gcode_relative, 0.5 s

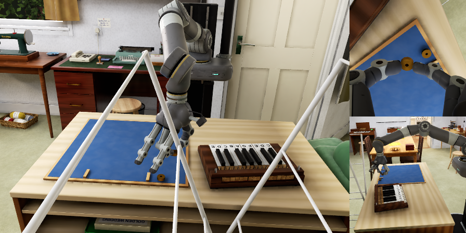R 784 -85 93, -1 0 -100, 79 -62 0, 18, tips 0 -23 158, 30 126 156, 0 18 160, -30 126 156. Base. Camera 1553 -66 570, -91 -3 -42, -4 100 3

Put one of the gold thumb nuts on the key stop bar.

G91 G1 X33.5 Y104.2 Z0.0 A-0.5 B0.2 C-22.9 S3.1
